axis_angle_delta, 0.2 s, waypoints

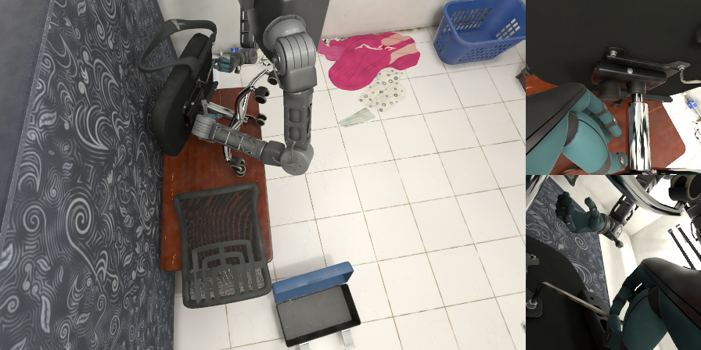R 238 -129 759, 92 -15 36, -1 92 40, 0, tips 17 38 107, 20 51 108, 7 45 63, -10 43 56. L 287 93 696, -69 -38 -62, -73 42 55, 22, tips 15 -28 124, 21 -66 126, 4 -66 125, -12 -66 122. Base. Camera 322 795 1839, -12 -32 -94, -95 32 1

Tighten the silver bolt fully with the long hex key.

right position: 0.0 -0.4 -0.3; rotation: 0.73 -0.67 0.14 3.7; thumb: 0.3 1.8 -1.2; index: 0.3 -1.6 -1.2; middle: 0.0 0.0 0.1; ring: 0.0 0.0 0.0
left position: 0.1 0.0 0.0; gripper: 2.2; thumb: 0.0 0.0 0.0; index: 0.0 0.0 0.0; middle: 0.0 0.0 -0.1; ring: 0.0 0.1 0.0
base: 0.0 0.0 0.0
